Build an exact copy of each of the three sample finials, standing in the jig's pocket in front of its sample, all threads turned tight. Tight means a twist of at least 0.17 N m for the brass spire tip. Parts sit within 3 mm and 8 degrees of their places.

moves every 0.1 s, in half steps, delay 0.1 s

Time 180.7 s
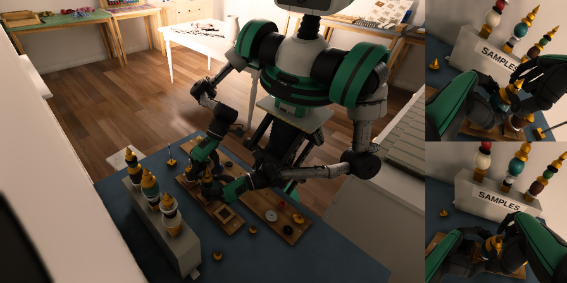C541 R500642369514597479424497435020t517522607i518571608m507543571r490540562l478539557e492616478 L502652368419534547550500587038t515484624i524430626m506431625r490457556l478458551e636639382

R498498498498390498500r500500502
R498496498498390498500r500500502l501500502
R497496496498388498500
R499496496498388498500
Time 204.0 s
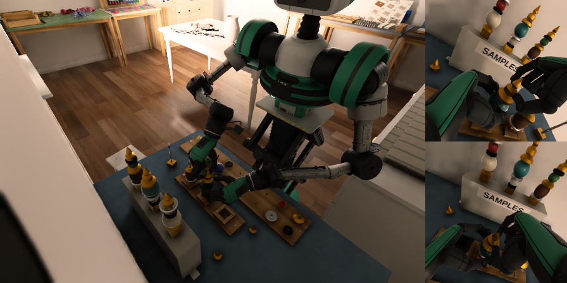C541 R500642370513596477419496441009t515530606i518563608m507545562r490543556l478542551e492615477 L502651367419535547550500587038t515483625i524430625m506431625r490457556l478458551e636639381

Rt507517491
hold
hold
Rt505515493i503485491
Rt502506497i501493497
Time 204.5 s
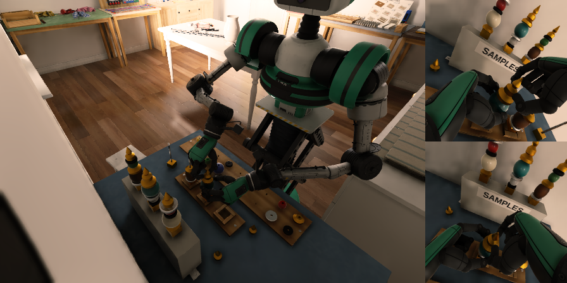C541 R499642370513596477419496441009t516530606i518563608m507545562r490543556l478542551e492615477 L502651367419535547550500587038t515483625i524430625m506431625r490457556l478458551e636639381

R504500497t499500500i500501500
Rt500499500
Rt500497500i500502500
Rt500497500i500502500
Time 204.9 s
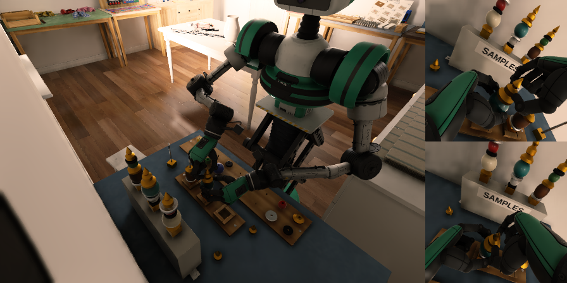C541 R500642369513596477419496441011t516529607i517565609m507545562r490543556l478542551e492615477 L502652367419535547550500587038t515484625i524430625m506431625r490457556l478458551e636639382

Rt500495501i500505500m500500501r500500501
Rt500492501i499508499m500499505r500499502l500499504
Rt500495500i499505499m500499506r500498506l500499503
Rt501498499m500500506r500499504l501498506
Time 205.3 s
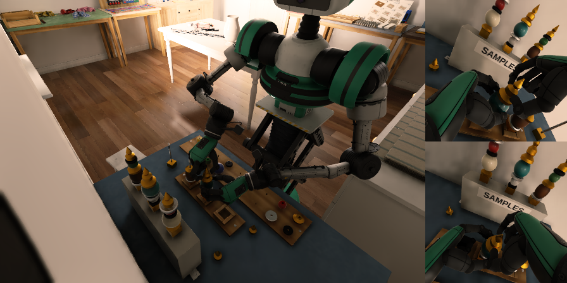C541 R500642369513596477419496441022t516521607i517572608m507544566r490542558l478541554e492615477 L501652368419535547550500587038t515484625i524430625m506431625r490457556l478458551e636639382

Rt501501499m500500506r500497504l501499504
R500498502m500500505r500498504l500500503
R500496502m500499504l500500502
hold
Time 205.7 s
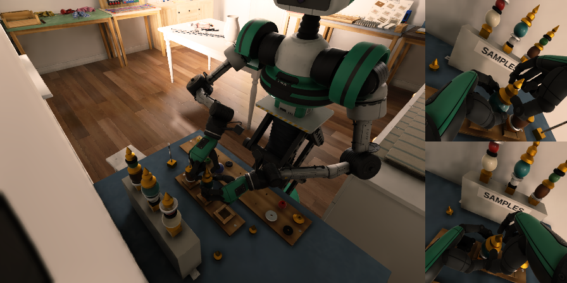C541 R500642369513596477419496441021t516522606i517572608m507544573r490539564l478540558e492615477 L501652368419535547550500587038t515484625i524430625m506431625r490457556l478458551e636639382

Rr500501502
Rm500500501l500499501
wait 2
R500498500500488500500
R500498500500472500500
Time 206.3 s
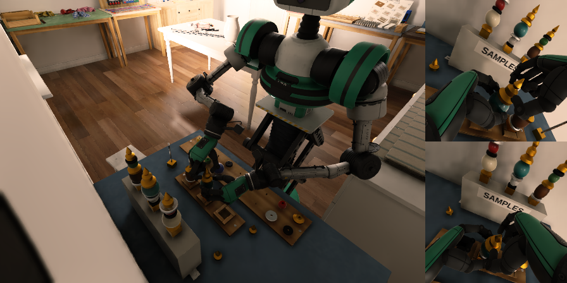C541 R500641369513597477421496439020t517522606i517572608m507543574r490540566l478539560e492615477 L501652368419535547550500587038t515484625i524430625m506431625r490457556l478458551e636639382

R500498500500446500500
R500500498500424500500
R498498498500414500500
R498498498498416498500
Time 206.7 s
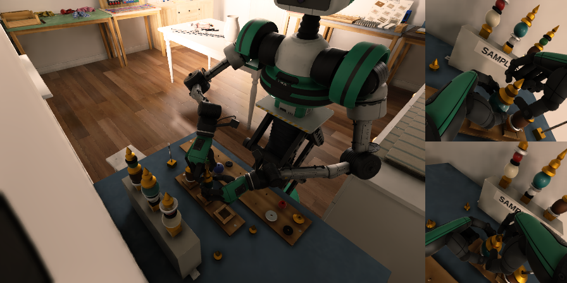C541 R500642369521597487456497410020t517522606i517572608m507543574r490540566l478539560e488610481 L501652368419535547550500587038t515484625i524430625m506431625r490457556l478458551e636639382

R500498498498432498500
R500498498498454498500
R502498500498478500500
hold
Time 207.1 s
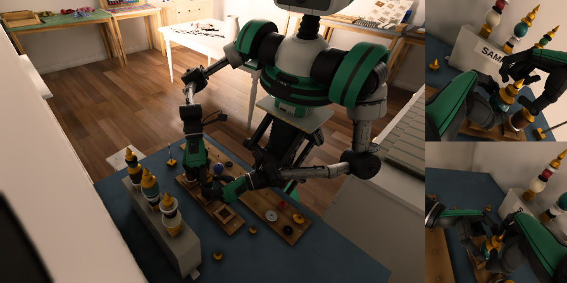C541 R500641369525597494490496401020t517522606i517572608m507543574r490540566l478539560e486607480 L501652368419535547550500587038t515484625i524430625m506431625r490457556l478458551e636639382

R502498502500498500500
R500500500
hold
hold
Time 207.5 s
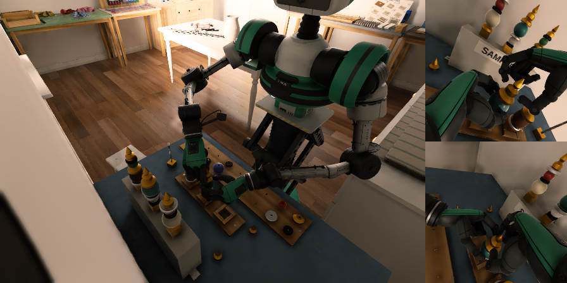C541 R500641369525597494491496400020t517522606i517572608m507543574r490540566l478539560e486607480 L501652368419535547550500587038t515484625i524430625m506431625r490457556l478458551e636639382

hold
R502498502
Rt500503500i500497500
R500500502t501505500i501495500
R500502500i501495500
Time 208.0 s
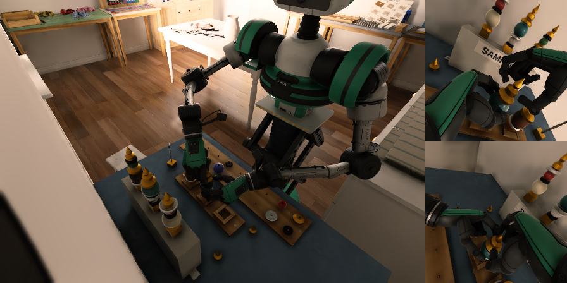C541 R500641369525597494491496400017t517524606i517569608m507543574r490540566l478539560e486607480 L501652368419535547550500587038t515484625i524430625m506431625r490457556l478458551e636639382

Ri501495500
R500500500500502500500i500495500
Rt500501500i500495500
Rt500502500i499500500
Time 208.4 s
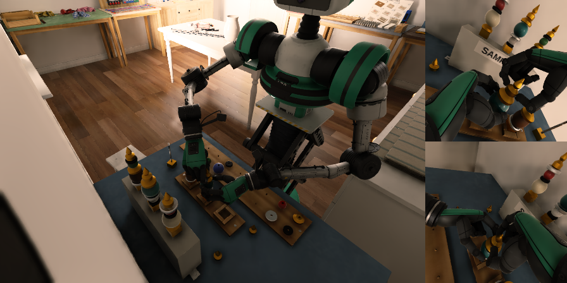C541 R500642369525597494490496401011t517527607i518564608m507543574r490540566l478539560e487607480 L501652368419535547550500587038t515484625i524430625m506431625r490457556l478458551e636639382

Rt500502499i501497498
Rt501509496i502490495m500500497r500500498l501501498
Rt501515493i503484491r500500497
Rt501517493i503483491m500500497l501501497
Rt502518492i504481490m500500497r500500497
Rm500500497r500500497l500500498
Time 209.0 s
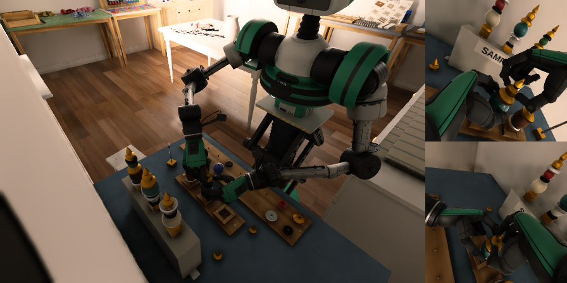C541 R500642369525597494490497401010t518528606i518564608m507543571r491540563l479540557e487607480 L501652368419535547550500587038t515484625i524430625m506431625r490457556l478458551e636639382

R502500502m500500497l500500498
Rm500500497r500500497l500500498
hold
Rt502518491m500500497r500501497l500501498
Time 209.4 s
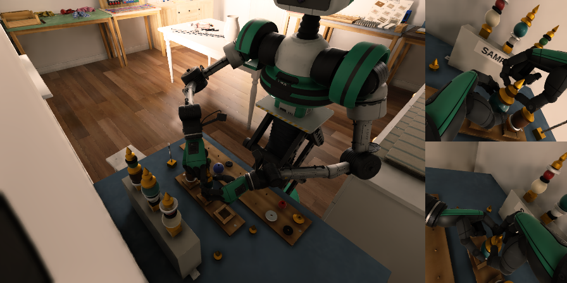C541 R500642369525597494490496401010t518528607i518563608m507543567r491540560l479540554e487607480 L502652368419535547550500587038t515484625i524431625m506431625r490457556l478458551e636639382

R500500500500506500500
R500500500500518500500m500500497r499501498l500501498
R500500502500528500500
R500500502500530500500
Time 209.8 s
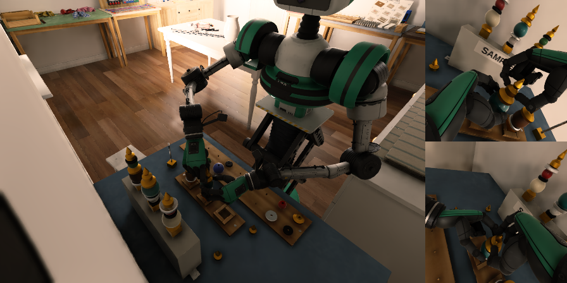C541 R500642369525597492483497402010t516529607i518564608m507543564r490541557l479541552e487608481 L501652368419535547550500587038t515484625i524430625m506431625r490457556l478458551e636639382

R500500502500530500500m500501499r500501499l500501499e501502506
R500500500500530500500
R500500500500532500500
R500502502500532500500 Li497518495
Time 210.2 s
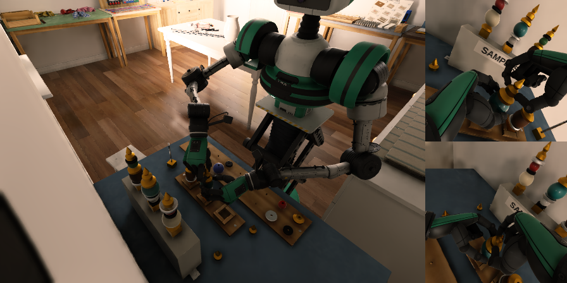C541 R500641369523597487463496407010t515529607i517564609m507544563r490542556l478542551e487609482 L501652368419535547550500587038t515484625i524430625m506431625r490457556l478458551e636639382

R500500502500524500500
R500500502500514500500
hold
hold
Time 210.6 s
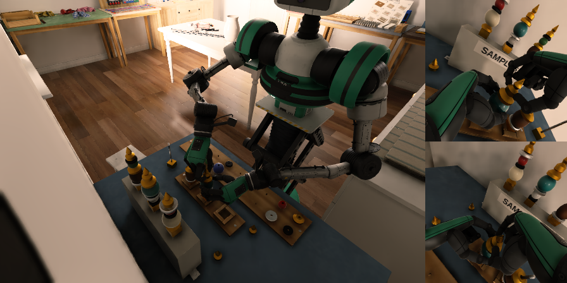C541 R500641369521596484450496413010t515529607i517564609m507544563r490542556l478542551e488610482 L501652368419535547550500586038t514484625i523430625m506431625r490457556l478458551e636639382

R500502500502498500500t504514494i503485492r500501500
R500500500502494500500t502505498i501495498
Rt500499500i500501500r500499500
Rt499498500r500499500
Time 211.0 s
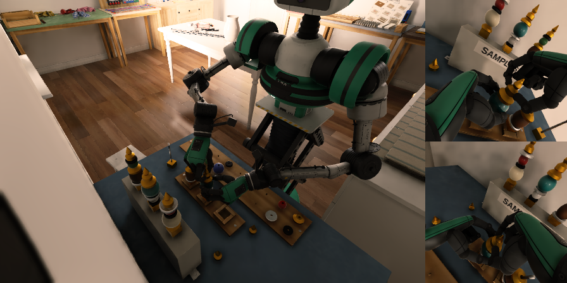C541 R500641369521597485453497412010t515529607i518564609m507544563r490543556l478542551e488610481 L501652368419535547550500587038t515484625i523430625m506431625r490457556l478458551e636639382

Rt499497500i499502500
Rt499497501i499502500
Rt500495500i499507499m500500502r500500501l500499501
Rt501495500i499508499m500499506r500499504l500500503
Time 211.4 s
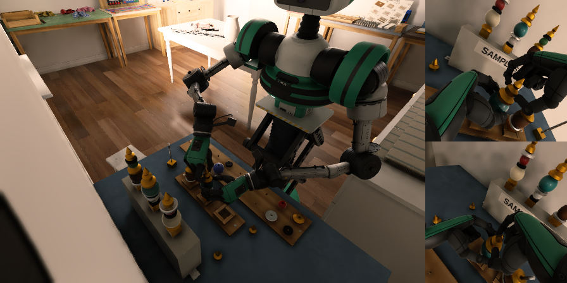C541 R500642369521597485453497412015t514526607i517567609m507544563r490541556l478542551e488610482 L501652368419535547550500587038t515484625i523430625m506431625r490457556l478458551e636639382

Rt502496499i500505499m500498507l500499504
Rm500499507r500499507
Rm500500506l501498505
Rt501500500l501498503
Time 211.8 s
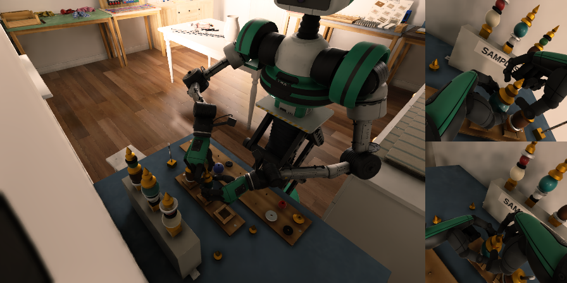C541 R500642369521597485453497412022t516521606i517573608m507543571r490540562l478541555e488610482 L501652368419535547550500587038t515484625i523430625m506431625r490457556l478458551e636639382

Rr500500502l501499503
R500490500t500497500i499503500r500500502 Lt502483498i499509498m501507498
R500478500l500500502 Lt501500500i500501500m500501500
R499464506t500498500l500500501 Lt500501500i500499500m500499500
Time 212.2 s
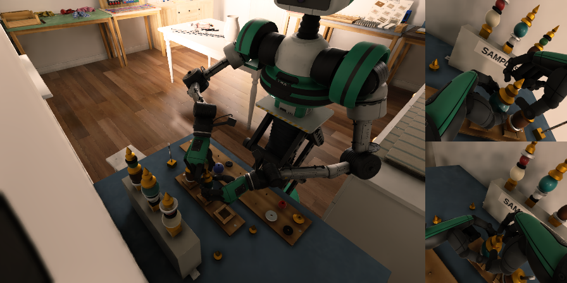C541 R500641369521597485453497412024t516520606i516574608m507543574r490540566l479539559e488609481 L501652368419535547550500587039t515484625i523430625m506431625r490457556l478458551e636639382

R499452515 Lt500501500i500498500m500498500
R491456538500502502500 Lt500501500i500498500m500498500
R485470568500504502500 Lt501502500i500497500m500497500
R478490594502506500500e487480592 Lt501506500i500491500m500490500r500502503l500501503
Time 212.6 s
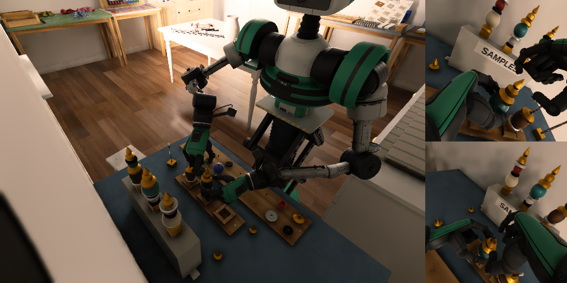C541 R499632374520597485452497412026t516518606i516576608m507543574r490540566l479539560e485607487 L501651368419534547550500587044t514487625i524428626m506428626r490457556l478458551e636639382

R476500605502506500500e493474609 Lt501509500i500487500m500486500r500503504
R472508609502506500500 L507498497t500505500r500501505l501502506
R475512611502506500500 L520492488t500501500r500501503
R475518611504506499500 L537486479l500500503
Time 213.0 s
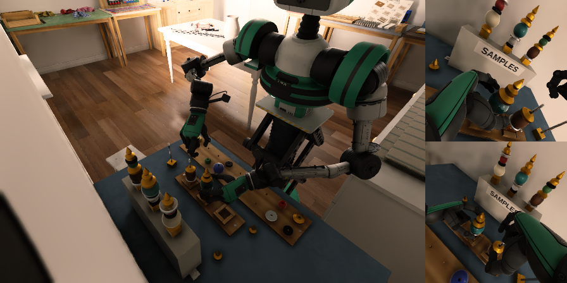C541 R494633395519597485448497415026t516518606i516576608m507543574r490540566l479539560e486600510 L502651367419534547550500587064t515494625i524415626m506415626r490459561l479460556e638638381

R476520609504506499500 L552478472r500500502l500500502
R474522609504506499500 L548464474498502498500t500495500i500505500m500506500r500500505l500501503
R474522609502506502500 L528444486491506494500t500490500i500510500m500512500r500500504
R474526609502506502500 L505424505483512487500t500490500i500511500
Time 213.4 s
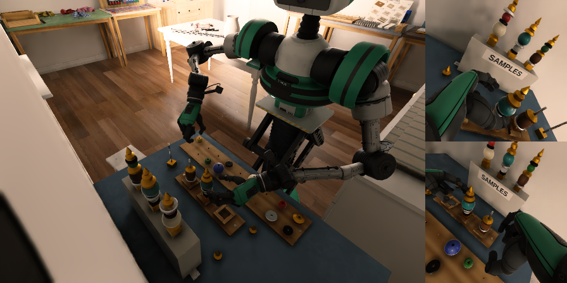C541 R489637417518597485444498417026t516518606i516576608m507543574r490540566l479539560e492585533 L511645362419536547550501586059t515491625i524417626m506417626r490460565l478461559e646633375

R474528607502508500500 L494410522476516480500t500491500i500505500m500506500
R474530605504508499500 L489410539471520477500t500497500i500503500m500502500
R474530605504506499500 L486422554471520477500t500501500
R476534605502506500500e548414529 L484442564471520477500t500497499i500504499m500503499l500499499e436482451
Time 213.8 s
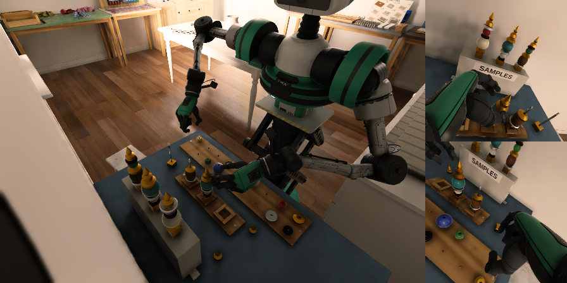C541 R484642439517598486440499420026t516518606i516576608m507543574r490540566l479539560e502563544 L511629368431554547560507580041t515482625i524425626m506426626r490460566l478461560e639629364

R476538605502506500500 L482462573471520475500t500498500i500501500m500500499e426488464
R478540594502506500500 L480480577471522475500t500498500
R481542579502504500500 L481494579471522477500l501500500
R488538555 L480508577471520477500
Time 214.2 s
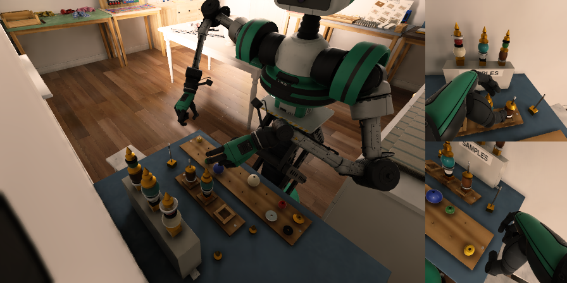C541 R479650458516598486437500422026t516518606i516576608m507543574r490540566l479539560e509551547 L508623382447573543572511569039t515480625i524427626m506426625r490460566l478461559e624627359

R494532532502502500500 L482518575471520477500
R497522515 L482528573471520475500
L483536571471520475500
L482544567471520477500
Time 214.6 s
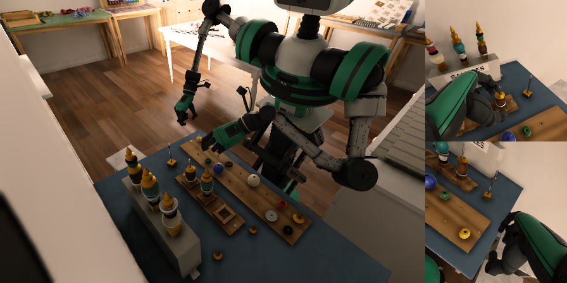C541 R478656465516598487436500423026t516518606i516576608m507543574r490540566l479539560e509552548 L505628396466588532582511556039t515480625i524427626m506426625r490460566l479461559e608627361

L484552564471520477500
L487562558471520477500
L488570553471520477500
L488576545473518479500
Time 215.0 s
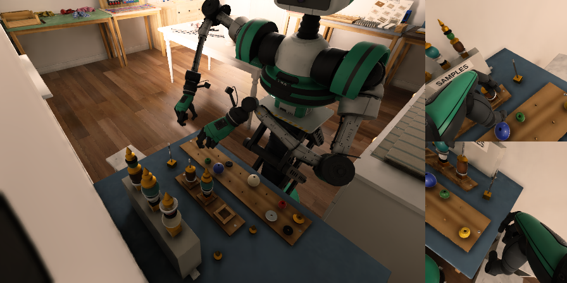C541 R478656465516598487436500423026t516518606i516576608m507543574r490540566l479539560e509552548 L502640408485597517590507542039t515480625i524427626m506426625r490460566l479461559e596626365

L490576534476516482500e465496519
L494566520481512485500
L498550509488508490500
L501530504493506495500
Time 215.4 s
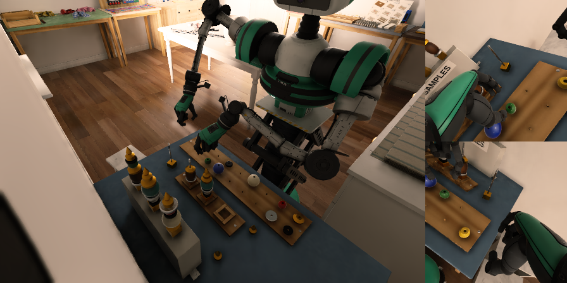C541 R477656465516598487436500423026t516518606i516576608m507543574r490540566l479539560e509552548 L501655413499600502595501532039t515480625i524427626m506426625r490460566l479461559e590626369

hold
L500502500500500500500
hold
hold
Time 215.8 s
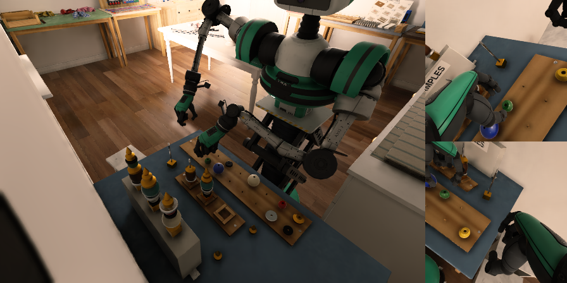C541 R478656465516598487436500423026t516518606i516576608m507543574r490540566l479539560e509552548 L501658414500600500595500531039t515480625i524427626m506426625r490460566l479461559e590626369

L499512496
L501526494
L501544494
L501550496t500496500i500503500m500502501
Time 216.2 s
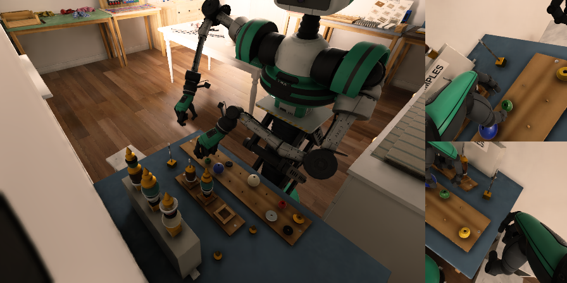C541 R478656465516598487436500423026t516518606i516576608m507543574r490540566l479539560e509552548 L501661413500600500595500531039t515480625i524427626m506426625r490460566l479461559e592627369

L502546498t500497499i500502499m501500500
L500532500t500492498i500505499m500503499r500500499l500500499
L500514500t500499500i500501500m500501500r499500500l500500501
L500504500t500495500i500502500m500503500l500501500
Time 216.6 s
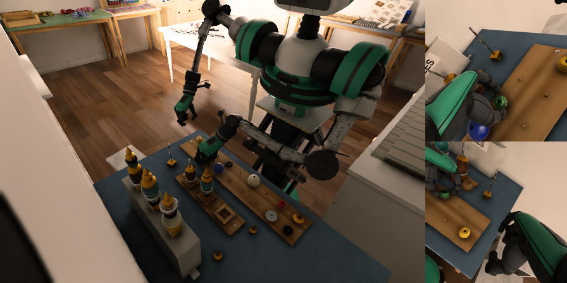C541 R478656465516598487436500423026t516518606i516576608m507543574r490540566l479539560e509552548 L501669412500600500595500531031t515475624i524430625m506428624r490460565l479461559e594629370

Lt501491498i500504499m500504499r500500497l500500498
Lt501491498
Lt501489497i499504499m500504499l501500497
Lt501489498i499503500r500500497l501499498
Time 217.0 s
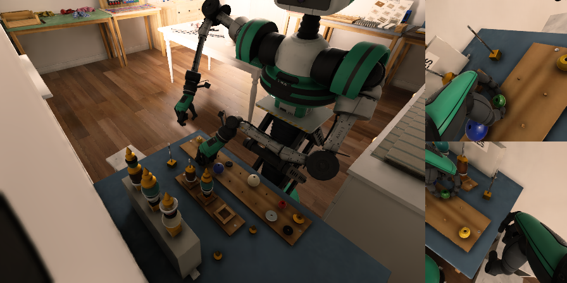C541 R478656465516598487436500423026t516518606i516576608m507543574r490540566l479539560e509552548 L501669412500600500595500531025t515473624i524433624m506432624r490460563l479461557e594629370

Ll501499498
Lt501488497i500505499m500503499r500500497l500500498
Lt501488497i500506499m500503500r500500497l500500498
Lt501487497m500503500l500500498
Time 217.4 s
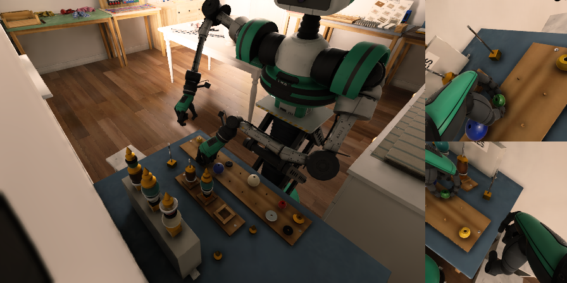C541 R478656465516598487436500423026t516518606i516576608m507543574r490540566l479539560e509552548 L501669413500600500595500531023t515472624i523434625m506434623r490460560l479460555e594629370

Li499506499r500499497l500499498
Ll500499498
hold
L498492498r499499499l500499499
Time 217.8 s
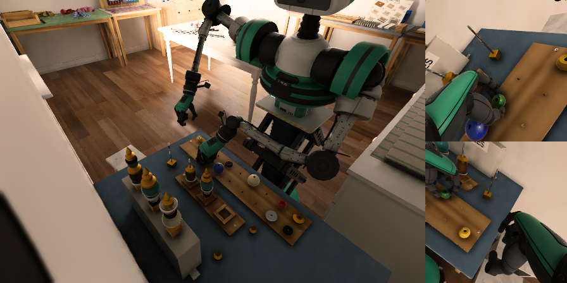C541 R478656465516598487436500423026t516518606i516576608m507543574r490540566l479539560e509552548 L501669413500600500595500531022t515472624i523434625m506435624r490459557l478459552e594629370

L498480498
L495456495500498500500r500498499e486488491
L494430489500494500500e477482488
L489414476500488500500e473478489
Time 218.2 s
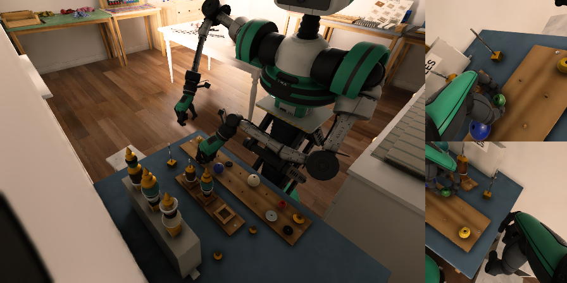C541 R477656465516598487436500423026t516518606i516576608m507543574r490540566l479539560e509552547 L501664412500600500595500532022t515471624i523433625m506434624r490458556l478458551e592627369

L484408458500482500500e471474489
L478410441500476500500
L474414432500472498500
L471422424500472498500
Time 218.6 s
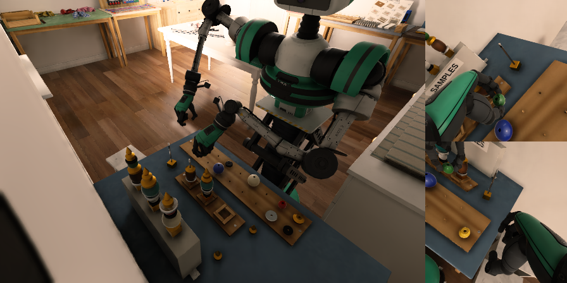C541 R478656465516598487436500423026t516518606i516576608m507543574r490540566l479539560e509552548 L497646403499600500590500545022t515471624i524433625m506434624r490457556l478458551e586622367

L468428421500474498500
L471442422498476500500t502489497i499508498m500504499e473458479
L474458430498480500500e480452469
L481480443498486500500e491464473
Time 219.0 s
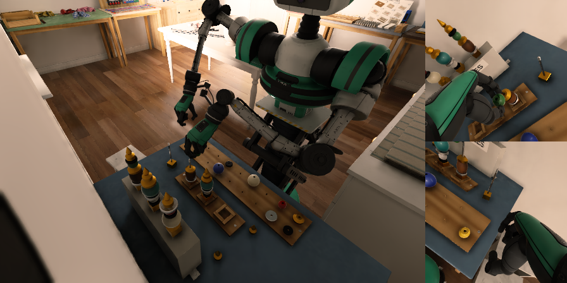C541 R477656465516598487436500423026t516518606i516576608m507543574r490540566l479539560e509552548 L491632387500600500580500560022t515471624i524433625m506434624r490457556l478458551e581614363

L486500462500492500500
L492510481500494500500
L497510493
L500506500
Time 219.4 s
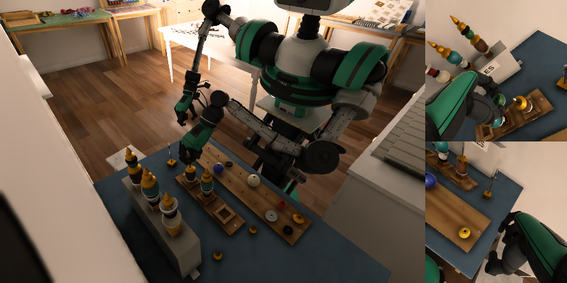C541 R478656465516598487436500423026t516518606i516576608m507543574r490540566l479539560e509552548 L489632380500600500576500565022t515471624i524433625m506434624r490457556l478458551e580612361

hold
hold
hold
L495502507
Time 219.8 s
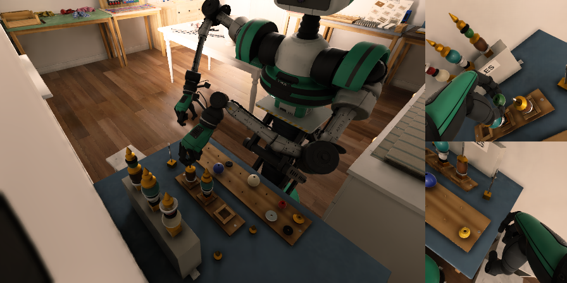C541 R478656465516598487436500423026t516518606i516576608m507543574r490540566l479539560e509552548 L489633380500600500576500565022t515471624i524433625m506434624r490457556l478458551e581612361

L491504516
L488506523
L488506523
L491506516
